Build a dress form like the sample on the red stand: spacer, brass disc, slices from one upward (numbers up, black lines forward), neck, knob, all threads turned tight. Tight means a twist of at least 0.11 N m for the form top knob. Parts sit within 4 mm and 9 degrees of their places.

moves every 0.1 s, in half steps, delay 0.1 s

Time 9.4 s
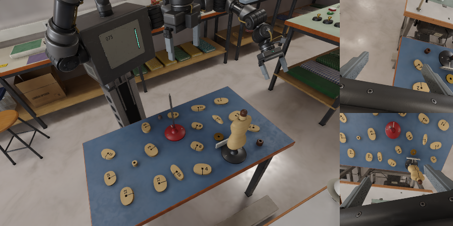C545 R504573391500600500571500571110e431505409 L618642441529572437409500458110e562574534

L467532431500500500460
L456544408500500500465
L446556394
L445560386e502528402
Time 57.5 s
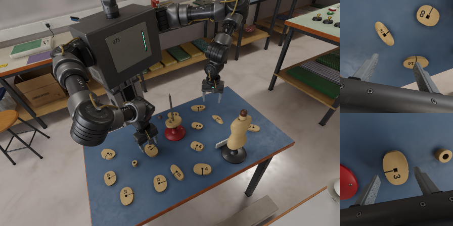C545 R452694383500600500423500436071e433593334 L539676441500600500404500526073e569572481

R500534498
R500524502
R502510502
hold
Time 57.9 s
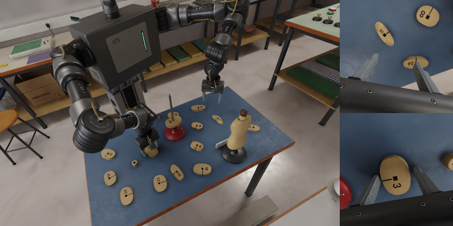C545 R452703382500600500423500436071e431600335 L539676440500600500404500526073e569572481

hold
R500500500
hold
R500500500500500500483
hold
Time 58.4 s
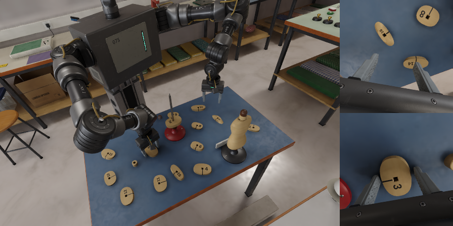C545 R452703382500600500423500436071e431600335 L539676440500600500404500526073e569572481

hold
hold
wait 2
R500492500
R500482500
